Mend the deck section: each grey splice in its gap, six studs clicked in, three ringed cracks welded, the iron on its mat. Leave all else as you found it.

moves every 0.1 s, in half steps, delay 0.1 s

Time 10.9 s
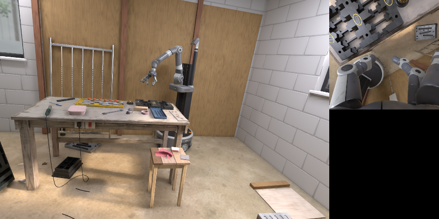C516 R456588852489596473408500538043t500465676i530624657m500532678r470625657e537470913

B500499496
B500499494
B500499493
B500499492
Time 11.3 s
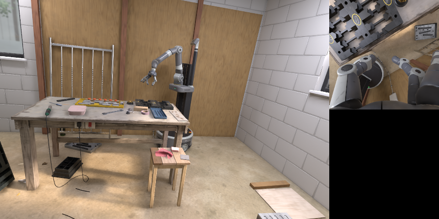C516 R455588853488596473408500539043t500465676i530624657m500532678r470625657e536470914

B499499490
B499499489
B500499487
B501499487
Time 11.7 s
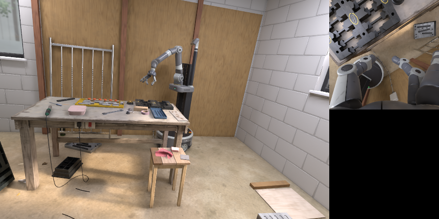C516 R453588856488596473409500542043t500465676i530624657m500532678r470625657e536471915

B500499486
B500499485
B500499484
B500499484
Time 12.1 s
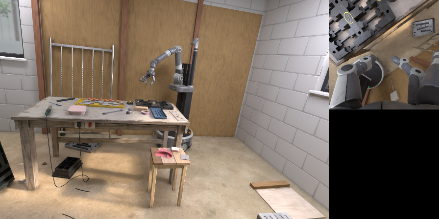C516 R450588861487596474411500546043t500465676i530624657m500532678r470625657e535471916

B500499483
R502500501 B500499483
B499499483
B499499483
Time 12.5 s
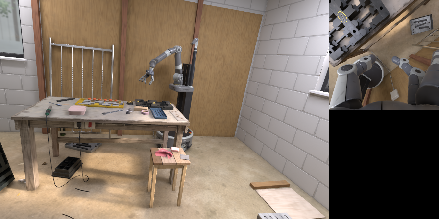C516 R446588867485596474414500550043t500465676i530624657m500532678r470625657e534470917

B500499482
B500499482
B500499483
B500499484
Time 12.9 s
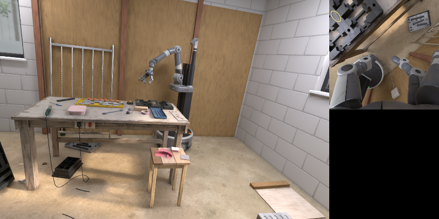C516 R443589873484596475416500555043t500465676i530624657m500532678r470625657e533470919

B500499485
B500499485
B500499486
B500499487
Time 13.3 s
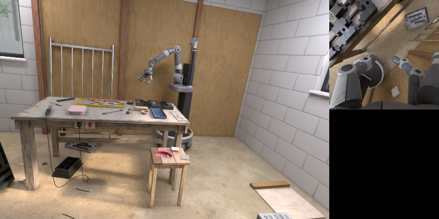C516 R440588879483596476419500559043t500465676i530624657m500532678r470625657e533470920

B499499488
B499499489
B500499489
B500499491
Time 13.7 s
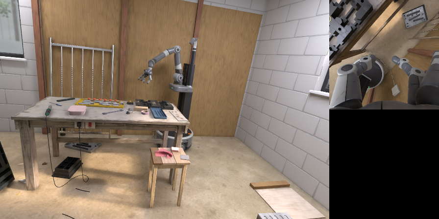C516 R438588884482596477421500562043t500465676i530624657m500532678r470625657e532470921

B500499493
B500499494
B500499496
B500499497
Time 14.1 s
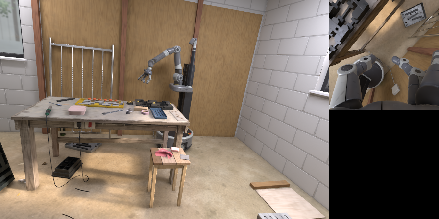C516 R437588887481596477423500564043t500465676i530624657m500532678r470625657e532470922

hold
hold
hold
B500500500
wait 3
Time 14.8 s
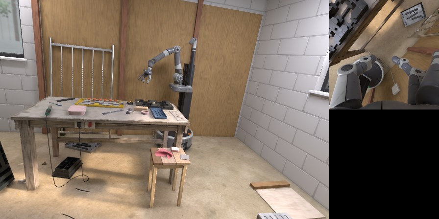C516 R436588888481596477423500564043t500465676i530624657m500532678r470625657e532470922

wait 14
B500500501
B500500504
B500500509
B500500515
B500500519
